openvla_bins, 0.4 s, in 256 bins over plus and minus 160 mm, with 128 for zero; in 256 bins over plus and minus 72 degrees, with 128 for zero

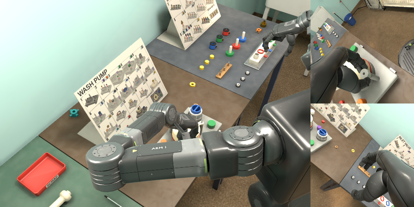R 473 -206 1283, -1 69 72, -90 -32 30, 62, tips 15 9 124, 24 85 126, 6 85 125, -10 40 66, -22 39 60. L 115 133 1227, -1 69 72, -82 41 -40, 18, tips 17 -29 124, 24 -63 125, 6 -62 125, -10 -40 60, -21 -40 55. Base. Camera 1927, 1 -69 -72

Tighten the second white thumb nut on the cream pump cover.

128 128 128 128 128 128 164 128 128 128 128 128 128 128 128 128 128 128 128 128 128 128 129 128 128 128 179 183 8 127 128 129 128 128 128 128 128 128 128 127 127 128 127 126 128 128 128
